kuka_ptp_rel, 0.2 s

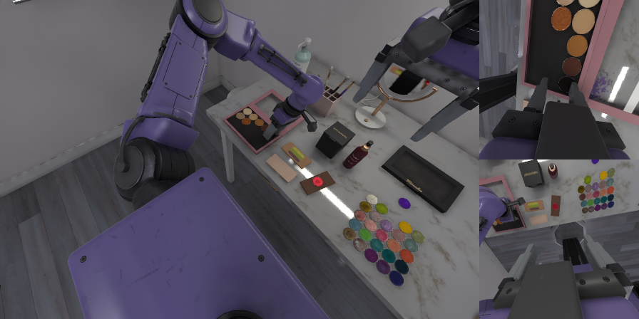R joints 129 3 87 72 84 126 -152, 416 72 373, 0 0 -100, 0 -100 0, 94. L joints 121 40 32 96 -39 -88 151, 458 321 29, -30 20 -93, 95 2 -30, 44. Torso joints 652. Camera 90 51 600, 31 39 -87, 78 -62 0

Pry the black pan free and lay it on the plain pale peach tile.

R: PTP_REL {A1 0.14, A2 0.07, A3 0.10, A4 0.16, A5 0.03, A6 0.06, A7 0.11}
L: PTP_REL {A1 0.50, A2 0.75, A3 0.00, A4 1.27, A5 -0.59, A6 -0.08, A7 0.74}
L: GRIP(44.1)
